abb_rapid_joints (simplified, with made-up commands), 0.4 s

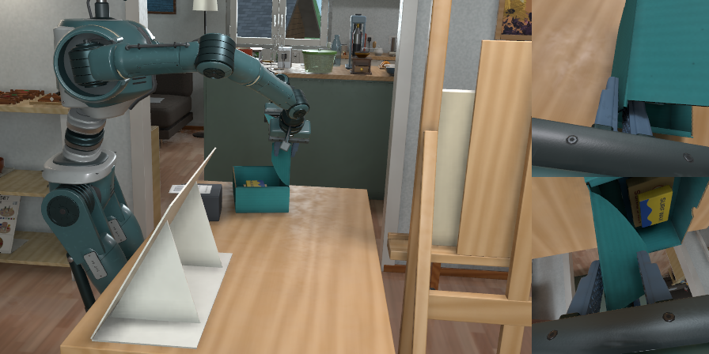R joints 99 19 -125 73 -26 43 -73, 530 1 178, -7 64 -77, -100 -4 6, 37. L joints 80 49 -96 76 133 -60 -78, 533 181 178, 1 -71 -70, -100 -2 2, 7. Torso joints 443. Base. Camera 414 -1687 590, 4 96 -28, 100 -3 2
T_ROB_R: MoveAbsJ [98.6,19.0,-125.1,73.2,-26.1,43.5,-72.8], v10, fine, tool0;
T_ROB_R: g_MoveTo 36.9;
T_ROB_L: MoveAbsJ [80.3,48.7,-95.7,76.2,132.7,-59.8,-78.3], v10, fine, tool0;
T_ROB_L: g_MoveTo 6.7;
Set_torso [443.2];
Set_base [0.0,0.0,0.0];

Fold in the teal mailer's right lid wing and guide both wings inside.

T_ROB_R: MoveAbsJ [97.8,17.3,-124.5,70.9,-26.0,43.5,-72.3], v30, fine, tool0;
T_ROB_R: g_MoveTo 17.5;
T_ROB_L: MoveAbsJ [80.3,48.7,-95.7,76.5,132.7,-59.6,-78.1], v10, fine, tool0;
T_ROB_L: g_MoveTo 5.5;
